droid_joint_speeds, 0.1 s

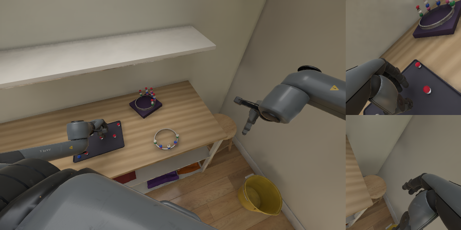R joints 70 70 -65 118 -125 81 -98, 520 -144 1074, 0 0 -100, 96 -28 0, 96, tips 17 -13 122, 29 106 123, 6 107 125, -18 107 121. L joints -43 78 -10 109 6 -31 92, 347 535 844, -1 0 -100, -84 -54 1, 23, tips 17 -27 124, 25 -66 125, 6 -67 124, -13 -40 67. Torso joints 752. Camera 121 27 1501, 58 23 -78, 36 -93 0

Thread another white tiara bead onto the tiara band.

[0.05, 0.04, 0.05, 0.00, 0.09, 0.04, -0.05, 0.00, 0.000, 0.000, 0.000, 0.000, 0.000, 0.000, 0.000, 0.000, 0.000, 0.000, 0.000, 0.000, -0.18, 0.23, 0.11, -0.65, 0.27, 0.85, -0.18, 0.76, 0.000, 0.000, 0.000, 0.000, 0.000, 0.000, 0.000, 0.000, 0.000, 0.000, 0.000, 0.000, -0.042]
